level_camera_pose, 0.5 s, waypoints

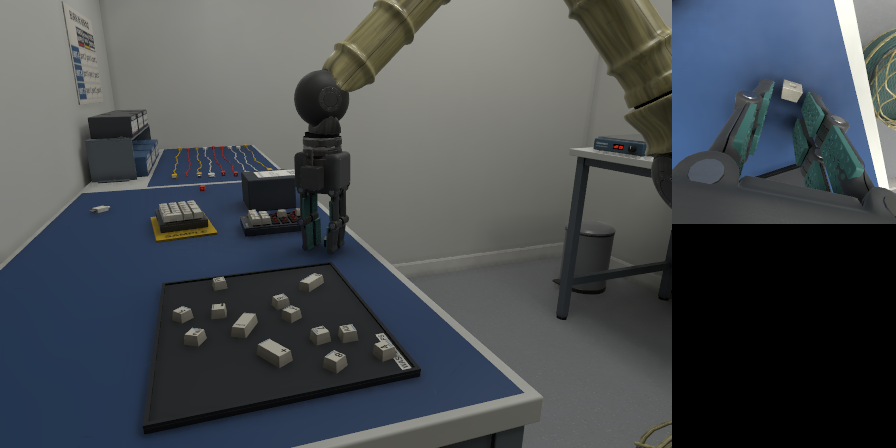R -25 247 746, -1 100 -1, 91 1 -41, 32. Camera 1129, 0 28 96, 100 1 0
R494562436499600499591501459032

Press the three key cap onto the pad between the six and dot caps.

R494562437499600499591501459000
